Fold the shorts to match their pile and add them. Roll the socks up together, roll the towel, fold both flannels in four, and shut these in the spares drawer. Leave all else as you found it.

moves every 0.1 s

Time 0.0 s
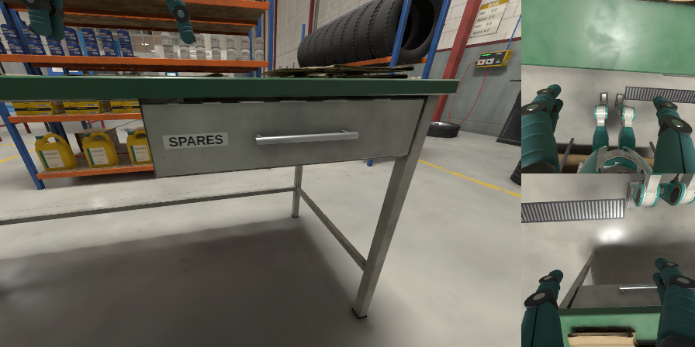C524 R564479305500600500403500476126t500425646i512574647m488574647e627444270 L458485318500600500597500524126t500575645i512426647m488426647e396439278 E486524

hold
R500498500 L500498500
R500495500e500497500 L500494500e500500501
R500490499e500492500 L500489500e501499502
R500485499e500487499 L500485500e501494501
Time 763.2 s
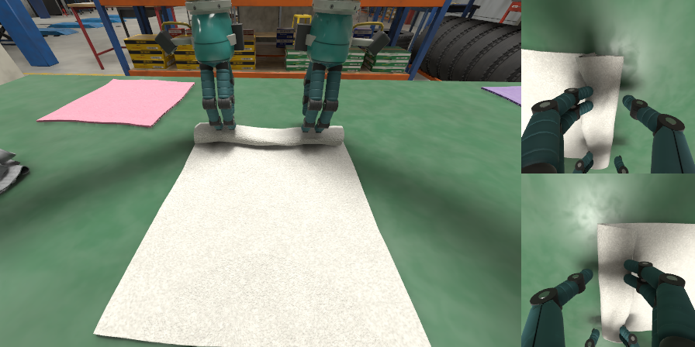C543 R523543330495600497497496400044t500469645i512530646m488530647e576457284 L484543332505600496504504600042t500530645i512471646m488471646e427469286 E500543

R501503502495500500500 L500502502495500500500
hold
L500500500
hold
hold
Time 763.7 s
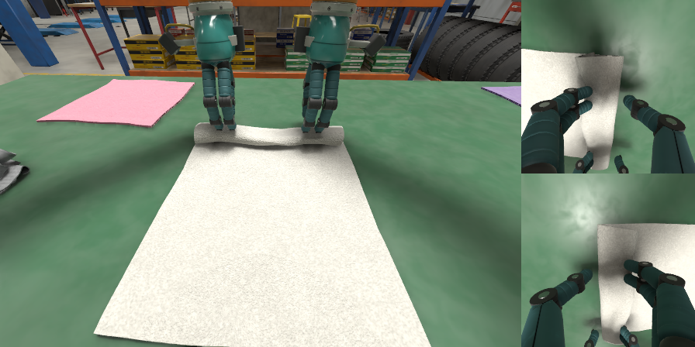C543 R523543330495600492497492400044t500469645i512530646m488530647e574459285 L484543332505600492504508600043t500530645i512470646m488470647e429470286 E500543

R500502501499500500500 L500503500499500500500
R500504501497500500500 L500505500497500500500
R500506501496500501500 L500506500496500500500
R500507501496501501500 L500506501496500500500
R500507501496501500500 L500507501496500500500
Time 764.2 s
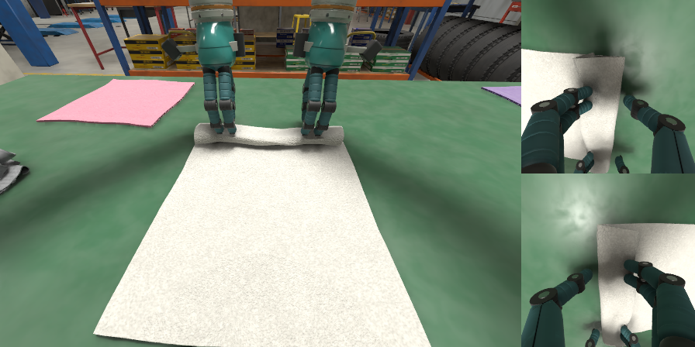C543 R523546331494599487496487401044t500469645i512530646m488530647e571463285 L484546332505599486504513599043t500530645i512470646m488470647e432472286 E500543

R500507501496500500500 L500507501496500500500
R500506501496500500500 L499506501496500500500
R500505500497500500500 L500506500497500500500
R500503500m500500499
R500502500 Li500499501
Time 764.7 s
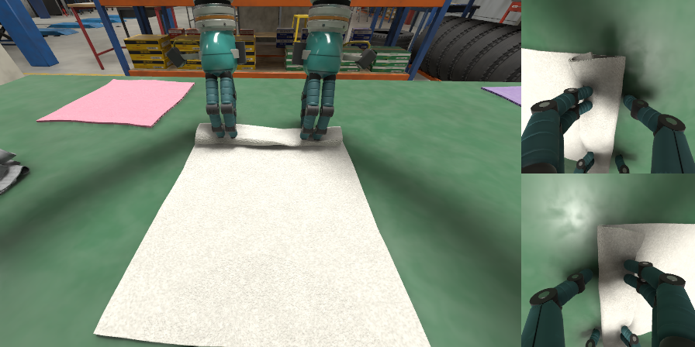C543 R523548331494598481496481402044t500469645i512530646m488530647e568467285 L484548332505598480504519598043t500530645i512471646m488470647e437475286 E500543

Rm500500499 L499502500500500500500t500501500m500501500
Rt500500501
R500501500499500500500t500503500i500496500m500496500 Lt500496500i500504500m500505499
R500501499498500500500t500504500i500495500 L499502499498500500500i500505500m500505500
R500502498497500500500t500505500 L499502498497500500500i500505500m500505500
R500502497497500500500t500504500i500495500m500496500 L500502497497500500500t500496500i500505500m500505500
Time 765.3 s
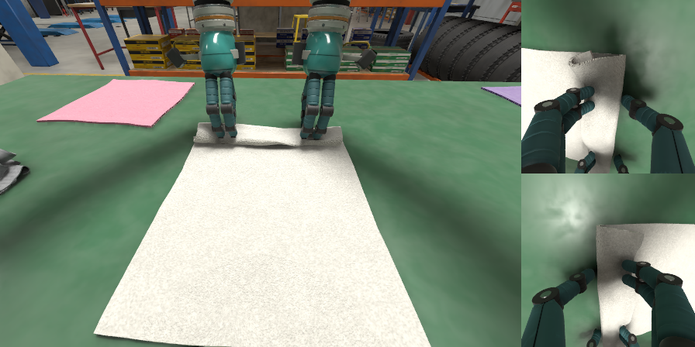C543 R523548331494597479496478402037t500473645i512527646m488527646e567467286 L484548332506597478504521598036t500527645i512473647m488474647e438475286 E500543

R500501497497500500500t500504500i500496500m500496500 L500502496496500500500t500496500i500505500m500505500
R500501497496500500500t500504500i500496500m500496500 L500502496496500501500t500496500i500505500m500505500
R500501497495500501500i500496500m500496500 L500502497495500501500t500496500i500505500m500505500
R500502497495500500500t500503501i500496501m500496501 L499502497494500500500t500497501i500505500m500505500
R500502497494500500500t500503501i500496501m500496501 L500502497494500500500t500497501i500505500m500505500
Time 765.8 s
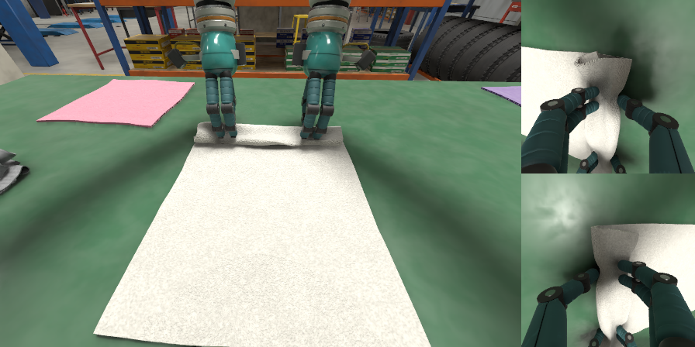C543 R523548329493596472497471404026t500478645i512521646m488522646e564469286 L484548330505595471504529596023t500521645i512480647m488480647e443476286 E500543

R500502497493500500500t500503501i500496500m500496500 L500503497493500501500t500497501i500505500m500505500
R500502497493500500500t500504501i500494500m500495500 L500503497493500501500t500496501i500505500m500505500
R500501497499500500500t500504501i500494500m500494500 L500502497500500500500t500496501i500505500m500505500
R500500497506500500500t500504500i500495500 L500500497507500500500t500497501i500505500m500505500
R500499497510500499500t500505500i500494500m500495500 L499499496509500500500t500496501i500506500m500505500
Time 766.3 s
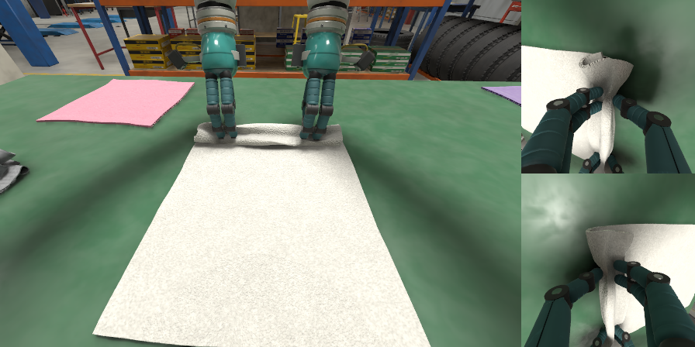C543 R523548327493595468497468405014t500484646i512515647m488516647e564470286 L484548329505595468504532595012t500515646i512486647m488486647e443477286 E500543

R501498497512500499500t500506500i500494500m500494500e524478498 L499498497512500499500t500494500i500506500m500506500
R501497497514500500500i500494500m500494500 L499497497515500499500t500493499i500506499m500506499
R500497497516500500500t500506499i500493499m500493499 L499497497516500499500t500493499i500507499m500507499
R500499497517500500500t500507499i500492499m500492499 L500498497516500499500t500493499i500507499m500507499
R500498499512500500500t500503499i500492499m500492499 L500498499512500499500t500498499i500507499
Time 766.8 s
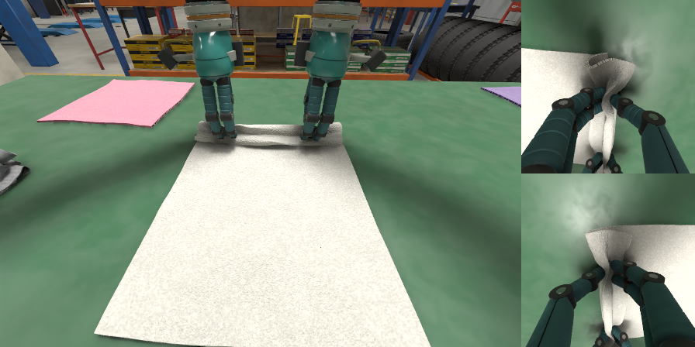C543 R523547326494600496496496400007t500487647i512511648m488511648e576458284 L484547328506600495504504600003t500511647i512490648m488491648e425471285 E500543

R500499500505500500500i500497499m500495499 L500499500i500503499m500507499
Rt500514494i500489495m500490496 L500501501501500500500t500490496i500508497m500507497
Rt500524489i500483492m500484492 Lt500480491i500514494m500513494
Rt500529484i500478489m500479489 L500500500t500473486i500520490m500518490
Rt500528485 Lt500473485m500520490
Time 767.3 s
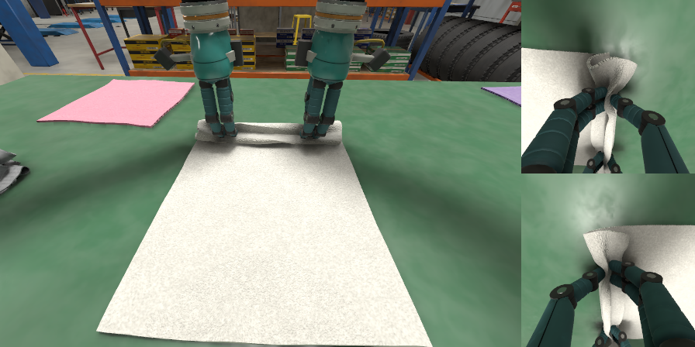C543 R523547327494600501496500400004t500488647i512509648m488509647e578456283 L484547328506600500504500600001t500510647i512491648m488493647e423470285 E500543

Rm500480490 Lt500473485i500520490
L500501500
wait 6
Li500520490
hold
hold
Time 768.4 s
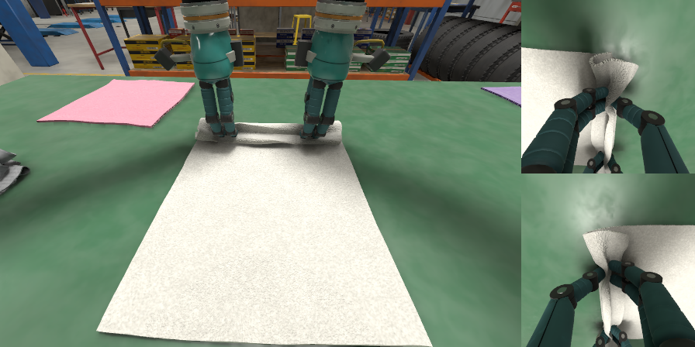C543 R523547326494600500496500400004t500488647i512508647m488509647e577457283 L484547328506600500504500600000t500510646i512493647m488492647e423470285 E500543

hold
hold
hold
hold
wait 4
R501497499502500502500 L500496499502500498500
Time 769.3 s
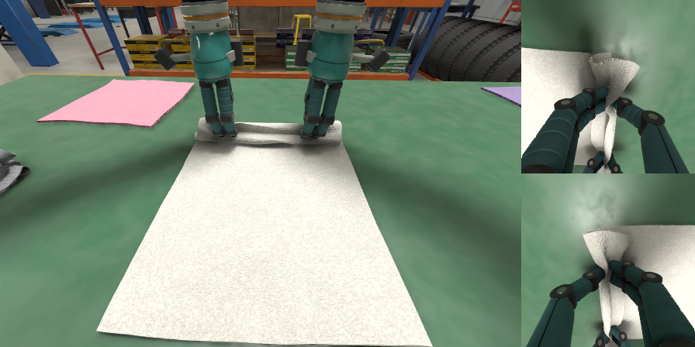C543 R523547326494600501496500400004t500488647i512508647m488509647e577457283 L484547328506600500504500600000t500510646i512493647m488492647e423470285 E500543

R501492497505500503500 L499492497504500497500
R501490495506500503500 L499490496506500497500e485489497
R500490494507500503500 L499490494507500497500
R501490492509499502500 L499491491510500497500
R501491489512499502500 L499491489512500497500
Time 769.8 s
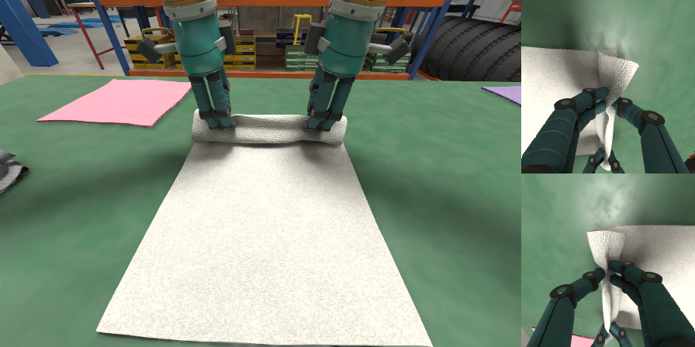C543 R523541323489598516497515401003t500488647i512508647m488509647e585450281 L484541325512598515504484599000t500510647i512493647m488492647e414465283 E500543

R500494487513500502500 L499493488513500498500
R500496486513500501500 L500496486513501498500
R501499485514499501500i500480490 L500499485513501498500
R500501484514499501500 L499501485514500498500
R500503484513500501500 L499502485514500498500
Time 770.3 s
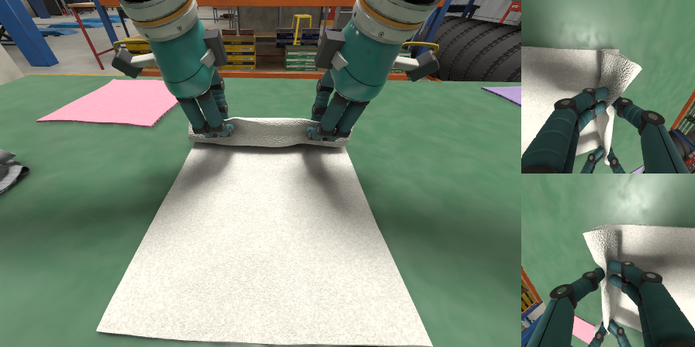C543 R523540316487591540497541409003t500488647i512508647m488508647e590446278 L484540317516590540503459591000t500510647i512493647m488492647e405463279 E500543

R500504485513500501500e507511499 L499503485513501498500
R500505487513499502500e505514500 L499505486512501498500
R500506488512499501500 L499507487511501498500
R500508488510499501500 L500508488510501499500e498514497
R499507489509499501500 L500507489509500499500e499513498
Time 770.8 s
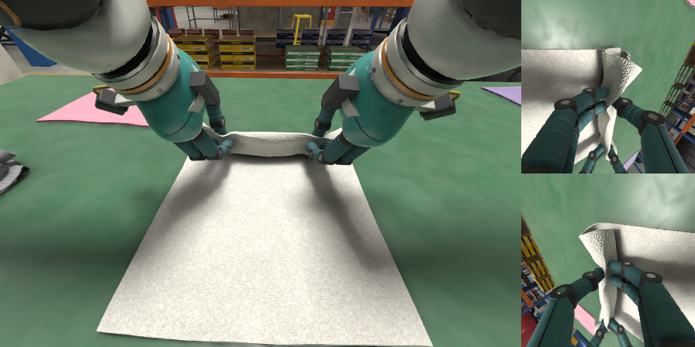C543 R523543309484579559497559420003t500488647i512508647m488508647e593454278 L483543311520579558503441580000t500510647i512493646m488493647e402470277 E500543

R500507490507500501500 L500507490507500499500e499513498
R500508491505500500500 L499507491505500499500m500519490
R500503496 L499503496
R500501498 L500502499501500500500
hold
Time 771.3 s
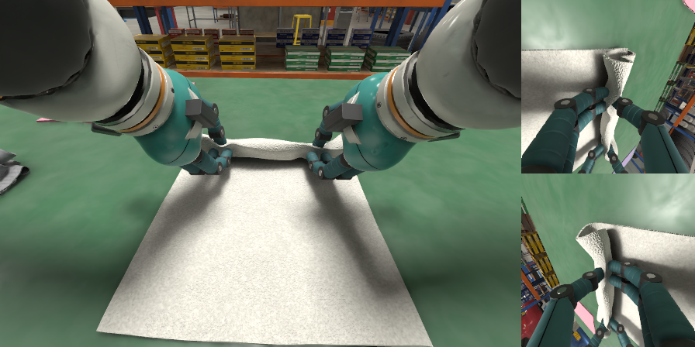C543 R523545306484575564497564424003t500488647i512507647m488508647e593460278 L483545308521575563503435576000t500510647i512493646m488493647e401475276 E500543

hold
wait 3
R500500497499500500500 L500500497499500500500
R500501493498500500500 L500501493498500500500
R500501492497500500500 L500501492496500501500
R500501492495500500500 L500501492495499501500
